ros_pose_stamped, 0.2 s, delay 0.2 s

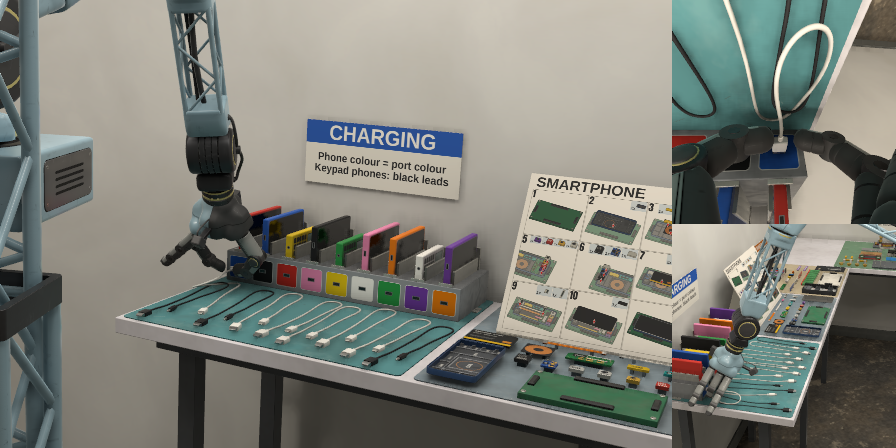R 821 -149 29, 43 -4 -90, 29 95 9, 19, tips 0 -22 158, 30 125 157, 0 20 160, -30 123 158. Camera -938 -542 495, 97 10 -20, 12 -99 5
pose: {position: {x: 0.8212, y: -0.1490, z: 0.0292}, orientation: {x: 0.152, y: 0.963, z: 0.012, w: 0.220}}
gripper: {position: 0.0185}
thumb: {thumb_x: 0.0000, thumb_y: -0.0219, thumb_z: 0.1577}
index: {index_x: 0.0303, index_y: 0.1252, index_z: 0.1566}
middle: {middle_x: 0.0000, middle_y: 0.0199, middle_z: 0.1605}
ring: {ring_x: -0.0303, ring_y: 0.1231, ring_z: 0.1585}

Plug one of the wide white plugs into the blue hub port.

pose: {position: {x: 0.8176, y: -0.1475, z: 0.0232}, orientation: {x: 0.135, y: 0.941, z: 0.032, w: 0.309}}
gripper: {position: 0.0186}
thumb: {thumb_x: 0.0000, thumb_y: -0.0218, thumb_z: 0.1578}
index: {index_x: 0.0303, index_y: 0.1256, index_z: 0.1563}
middle: {middle_x: 0.0000, middle_y: 0.0194, middle_z: 0.1604}
ring: {ring_x: -0.0303, ring_y: 0.1251, ring_z: 0.1562}
